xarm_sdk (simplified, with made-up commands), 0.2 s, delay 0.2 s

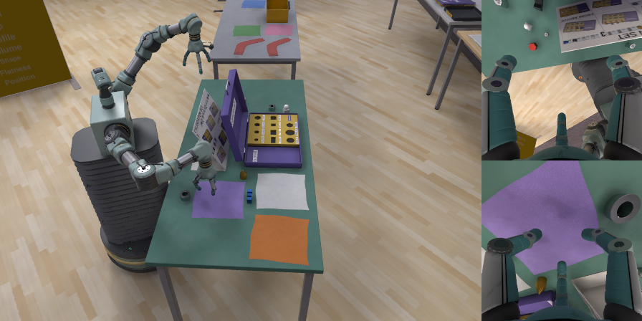R 423 -455 83, 1 -1 -100, -28 96 -1, 71, tips 0 -43 147, 38 22 147, -38 22 147. L 525 177 411, 0 0 -100, 0 -100 0, 142, tips 0 82 147, 71 -41 147, -71 -41 147. Base. Camera 280 -1727 1354, 18 73 -66, 96 -27 -4
right.set_servo_cartesian([423.5, -455.2, 83.3, -179.6, 0.2, -164.0])
right.set_gripper_position(427)
right.move_thumb(0.0, -43.4, 146.8)
right.move_index(37.7, 21.8, 146.9)
right.move_middle(-38.0, 22.2, 146.7)
left.set_servo_cartesian([525.4, 177.4, 411.3, -179.9, 0.2, 0.0])
left.set_gripper_position(850)
left.move_thumb(0.0, 82.0, 146.6)
left.move_index(71.1, -41.0, 146.5)
left.move_middle(-71.1, -41.0, 146.5)
base.move(0.0, 0.0, 0.0)

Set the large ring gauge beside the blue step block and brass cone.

right.set_servo_cartesian([343.1, -422.4, 77.8, -179.9, 0.1, -147.6])
right.set_gripper_position(429)
right.move_thumb(0.0, -43.2, 146.8)
right.move_index(37.7, 21.7, 146.9)
right.move_middle(-37.7, 21.7, 146.8)
left.set_servo_cartesian([525.5, 177.3, 411.5, -180.0, 0.0, 0.0])
